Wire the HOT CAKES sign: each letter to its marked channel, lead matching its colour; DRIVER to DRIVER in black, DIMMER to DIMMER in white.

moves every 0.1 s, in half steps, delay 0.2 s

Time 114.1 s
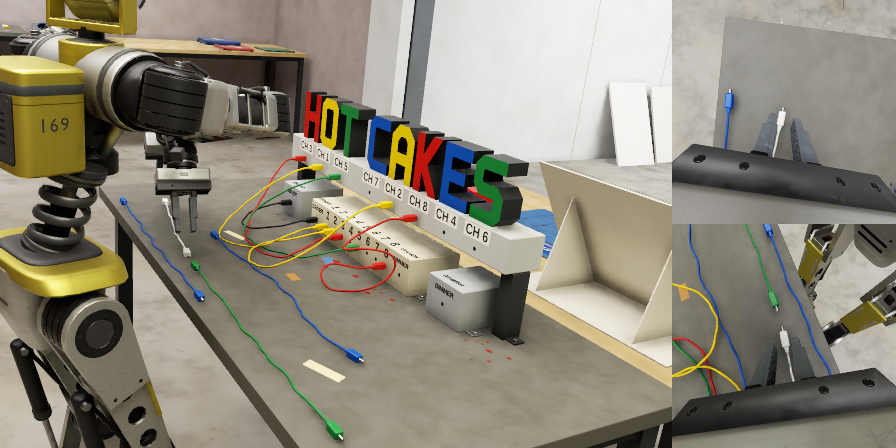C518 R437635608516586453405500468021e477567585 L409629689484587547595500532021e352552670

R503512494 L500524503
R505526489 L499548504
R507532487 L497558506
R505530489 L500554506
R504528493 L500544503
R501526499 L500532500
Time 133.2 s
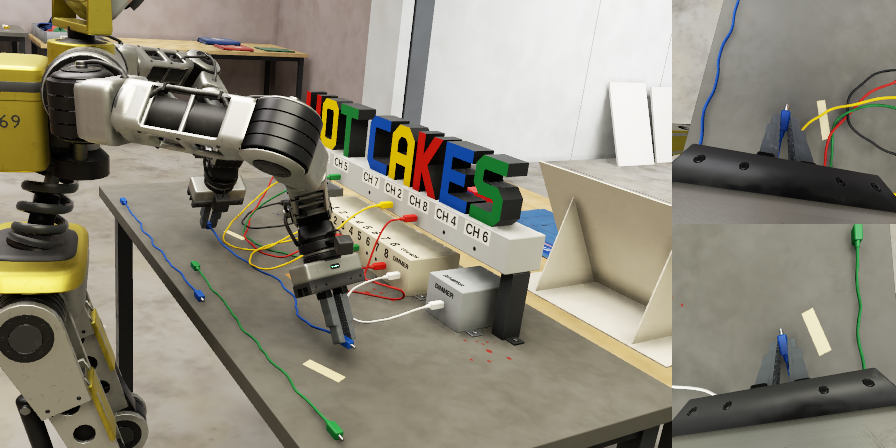C518 R517636506534586463425501434012e489550466 L445634629480587546592500540012e432558665

R512454536500472500500 L543458480501536501500
R520462540500470500500 L550468484500538500500
R524468542500468500500 L552474486500536500500
R527472545500470500500 L552476486500536500500
R530476544500470500500 L555480486500538500500
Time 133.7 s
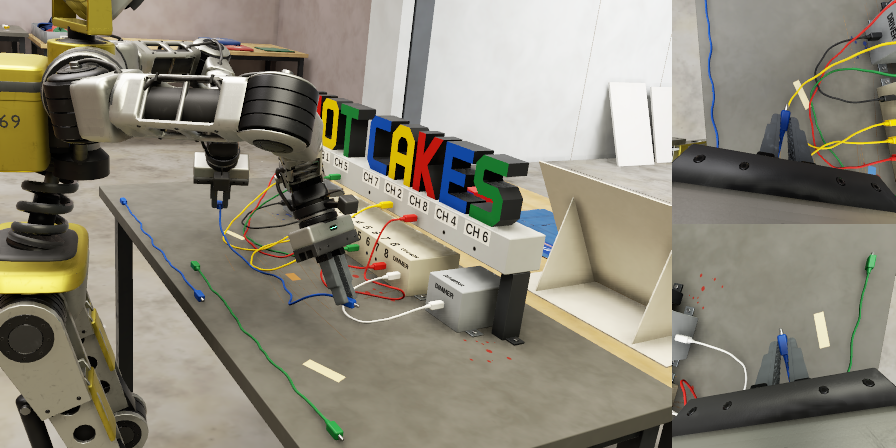C518 R518624514541586471442500419012e489544466 L453623623495586550599500511012e438552661

R530480544500470500500 L555486486500538500500
R528482546500468500500 L553494484499536499500
R530484547501468499500 L553498484499536499500e511482488
R528486546501470499500 L553500484500538500500e511484488
R528488546500470500500 L553500484500538500500
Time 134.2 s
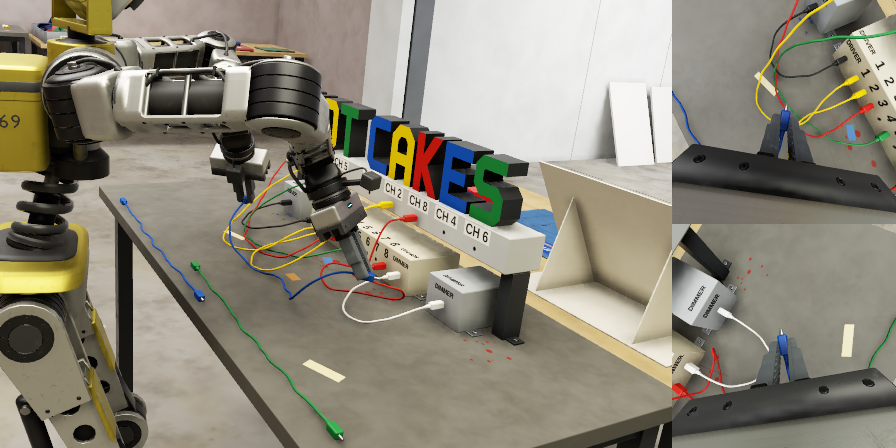C518 R526618526547587483467499405012e490541470 L468618619512586549597500477012e442548658

R528490546500470500500 L552500483500536500500
R527490547500470500500 L553500484500536500500
R525490546501470501500 L552502483500536500500
R525488546501468501500e503492517 L552504483499538499500
R527486545500468500500 L552504483499538499500
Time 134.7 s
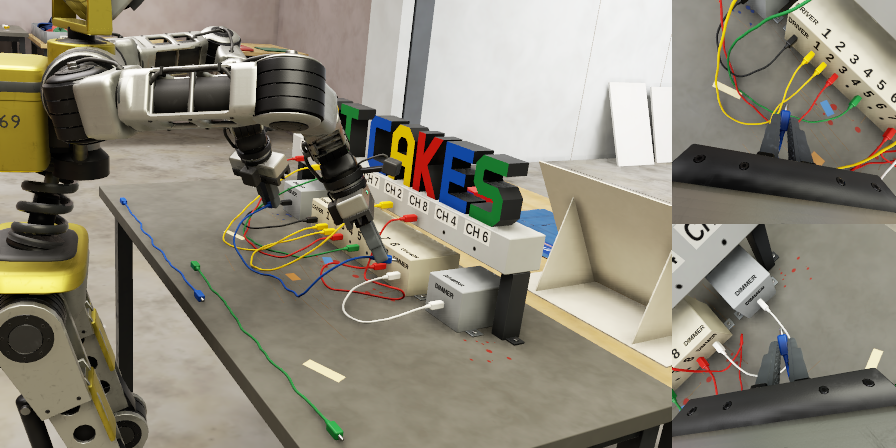C518 R534615540550587499498500400012e492539476 L483618614529586541582501442012e445545655

R525484546500470500500 L552506483500536500500
R525484546501470499500 L552510483500536500500
R527484545501470499500 L550516484500534500500
R525486543500470500500 L546530492500528500500
R527488542500474500500 L547544500499520499500
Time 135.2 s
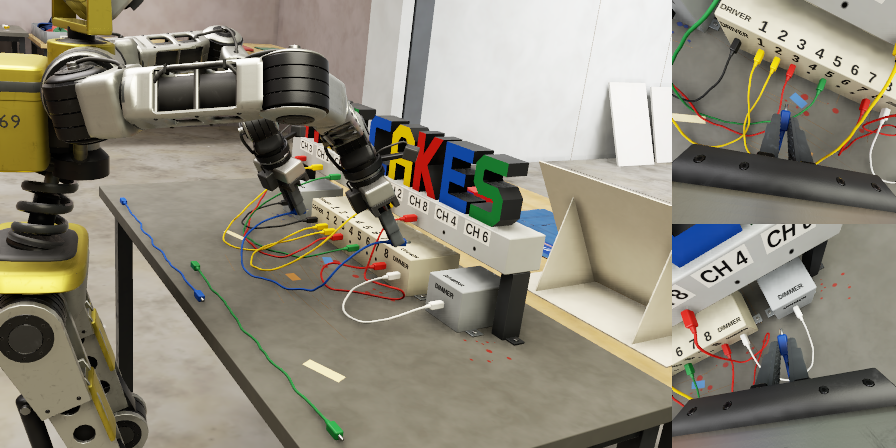C518 R541611552548586514527500404012e493539481 L497620610541587529557500418012e446545653

R529494536500480500500 L544556511499512499500
R531500529500484500500 L543560519
R529506522500490500500 L539550520
R524508515 L533534520
R517508508 L523518516
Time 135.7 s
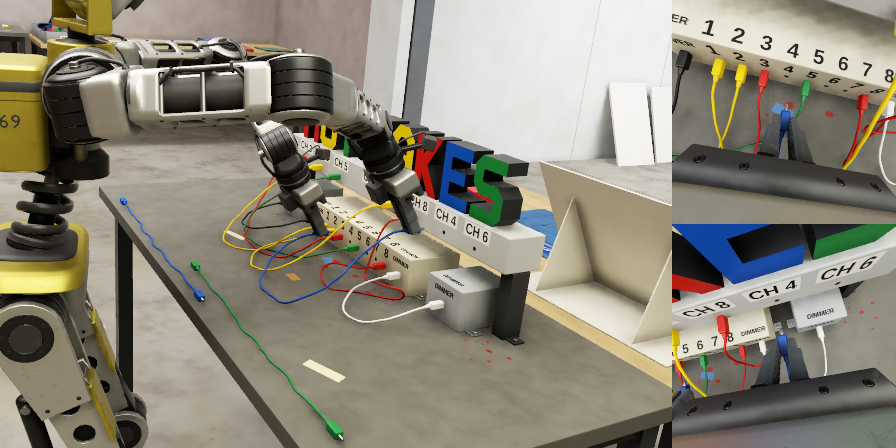C518 R549609561544587523545500411012e494541487 L510634612544587523546500411012e448553651

R511506505 L514510508
L507504504
R503500500
hold
R500500500
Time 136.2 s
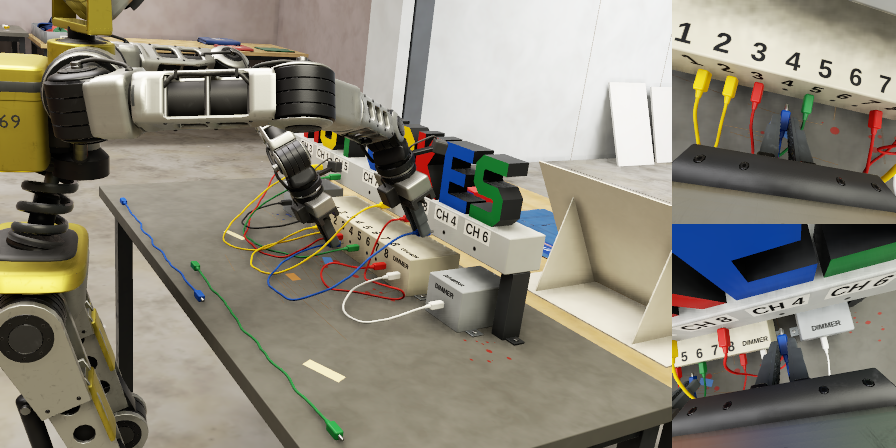C518 R552611563544587523546500411012e495543490 L514637614545586523546500411012e449555650

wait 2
R511502500503500494500 L506502511
R523504499505500489500 L513502521
R523504502 L515504519
R517502505 L514502511
R514500508 L513500507
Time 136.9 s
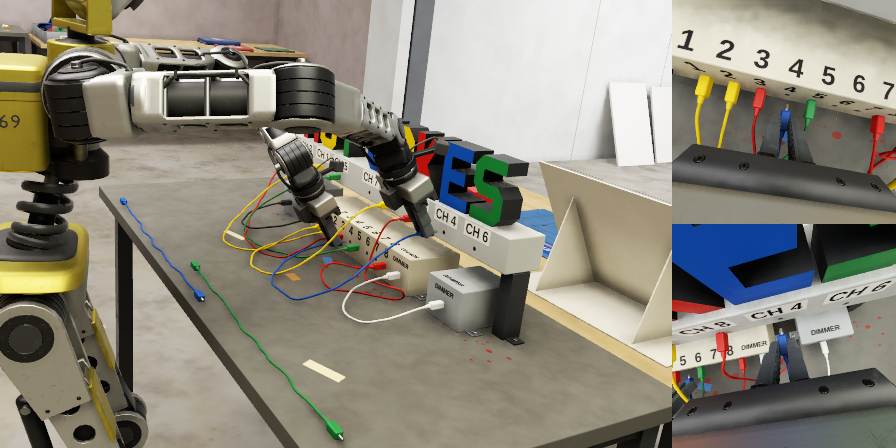C518 R555611563548584525546500411012e495544490 L516638617545586523547500411012e449555651

R510500507 L511498505
R510498507 L510498504
R510498507 L511498505
R509500505 L511500505
L509500505501500499500
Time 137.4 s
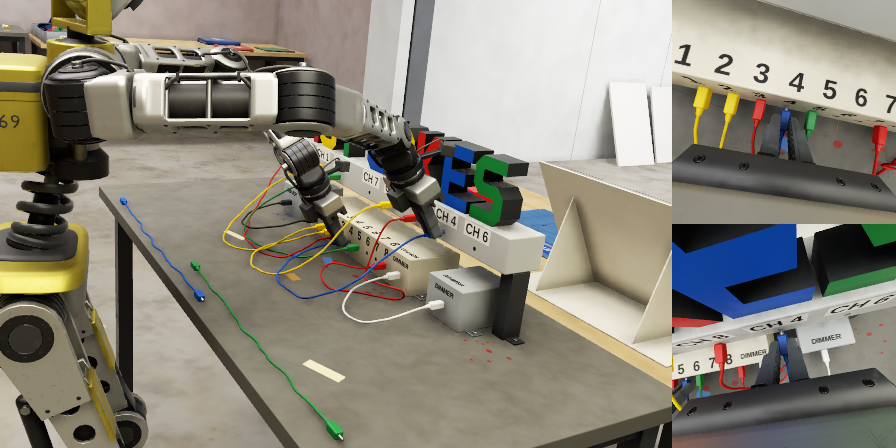C518 R558611565548584525546500411012e495545493 L518638619544587523546500411012e449555650

hold
hold
R513498507 L514500508
R519498509 L520500511
R524498512 L526500513
R530500515 L530500518
